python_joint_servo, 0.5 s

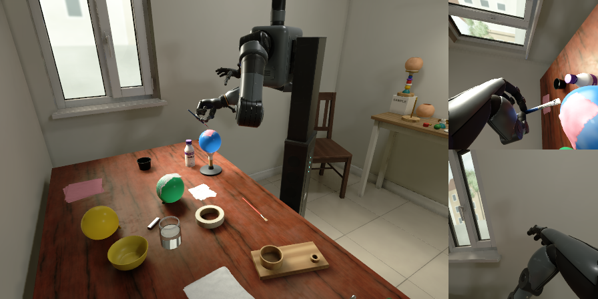R joints -22 32 -1 129 4 -30 78, 532 -317 403, 67 48 -56, 72 -61 34, 96, tips 17 -36 107, 32 130 106, 6 131 107, -20 131 104. L joints -18 45 -57 132 -61 -95 52, 327 243 291, 21 70 -68, -95 0 -30, 0, tips 16 -37 107, 24 -52 109, 6 -45 63, -14 -43 56. Torso joints 829. Base. Camera -357 1213 648, 45 -80 -40, -87 -49 -1
right.servo_j([-0.381, 0.554, -0.011, 2.260, 0.071, -0.525, 1.366])
right.gripper.move(0.096)
right.move_thumb(0.017, -0.036, 0.107)
right.move_index(0.032, 0.130, 0.106)
right.move_middle(0.006, 0.131, 0.107)
right.move_ring(-0.020, 0.131, 0.104)
left.servo_j([-0.321, 0.779, -0.992, 2.312, -1.064, -1.665, 0.904])
left.gripper.move(0.000)
left.move_thumb(0.016, -0.037, 0.107)
left.move_index(0.024, -0.052, 0.109)
left.move_middle(0.006, -0.045, 0.063)
left.move_ring(-0.014, -0.043, 0.056)
torso.move(0.829)
base.move(0.000, 0.000, 0.000)

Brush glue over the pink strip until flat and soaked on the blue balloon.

right.servo_j([-0.381, 0.553, -0.012, 2.263, 0.067, -0.529, 1.367])
right.move_thumb(0.016, -0.037, 0.105)
right.move_index(0.032, 0.129, 0.107)
left.servo_j([-0.438, 0.953, -0.917, 2.357, -0.996, -1.517, 1.165])
left.move_thumb(0.019, -0.041, 0.105)
left.move_index(0.024, -0.048, 0.106)
left.move_ring(-0.014, -0.043, 0.057)
